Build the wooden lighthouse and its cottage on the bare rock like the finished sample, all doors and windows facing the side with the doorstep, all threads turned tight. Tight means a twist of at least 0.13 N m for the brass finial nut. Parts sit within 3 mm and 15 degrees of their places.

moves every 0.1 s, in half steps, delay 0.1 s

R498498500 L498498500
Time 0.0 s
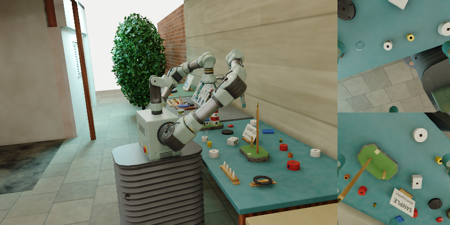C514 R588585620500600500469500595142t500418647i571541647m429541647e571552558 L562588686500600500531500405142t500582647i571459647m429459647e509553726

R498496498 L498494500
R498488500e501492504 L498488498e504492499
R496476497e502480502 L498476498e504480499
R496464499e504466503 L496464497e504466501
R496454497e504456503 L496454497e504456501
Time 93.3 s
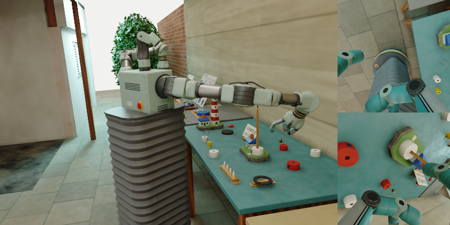C514 R640617571479578559473438573074t500527607i547527647m452527647e583559527 L483568768500600500589500545076t500474604i549472647m451472646e418519744

Lt500500502 B465443539
Rt500500498 Lt500500502 B467447537
Rt500500497 B470450535
Lt500500498 B473455531
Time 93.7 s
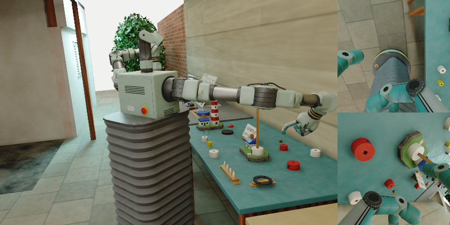C514 R648617564473578556466438570074t500527606i547527647m452527647e598559514 L474567746500600500585500553076t500474607i549473647m451472646e411519711

Lt500500497 B476461527
B480468523
Rt500500501 B484475518
R495494503500500500500 B488482513
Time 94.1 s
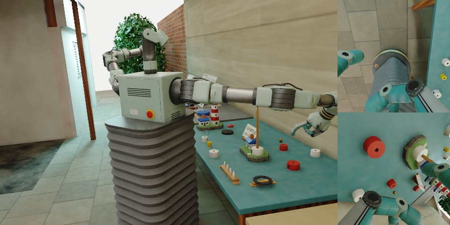C514 R656617561469578554461438568074t500527605i547527647m452527647e608559507 L468567728500600500580500560076t500474604i549472647m451472646e407519691

Rt500500502 B492489508
Rt500500502 Lt500500501
Rt500500502
Lt500500502
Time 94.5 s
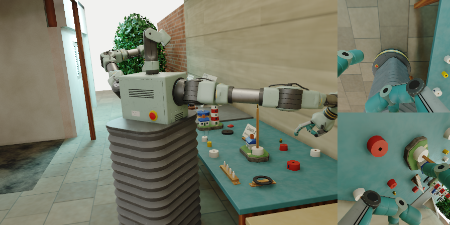C514 R657617560468578554460438567074t500527607i547527647m452527647e610559506 L466568724500600500579501561077t500473604i549472647m451472646e407519687

Rt500500498 Lt500500502
Lt500500502
R497498493
Lt500500498
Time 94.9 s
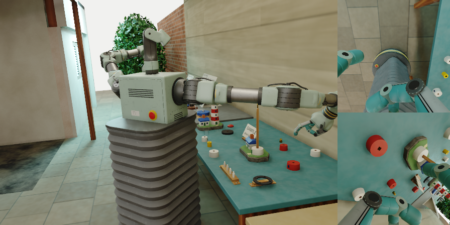C514 R657617560468578553460438567074t500527605i547527647m452527647e610559506 L466568724500600499579501561076t500474607i549473647m451472646e407519687

Lt500500497
Rt500500501
hold
Rt500500502
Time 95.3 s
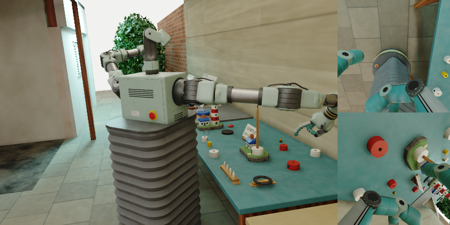C514 R657617560468578553460438567074t500527606i547527647m452527647e610559506 L466568724500600499579501561077t500473604i549473647m451472646e407519687

hold
Lt500500501
R493520505t500500498
R489554516500498500500t500500497 Lt500500502
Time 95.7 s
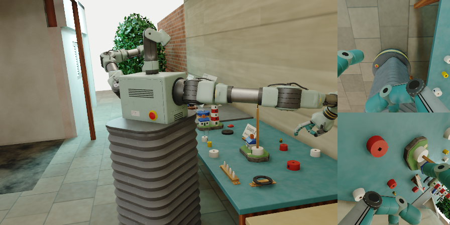C514 R657617560468578554460438567074t500527607i547527647m452527647e610559506 L466568724500600500579501561077t500473604i549473647m451472646e407519687

R483594530498496500500 Lt500500502
R481618539498496498500 Lt500500502
R479616543498496498500
R477600541500496498500t500500501 Lt500500498
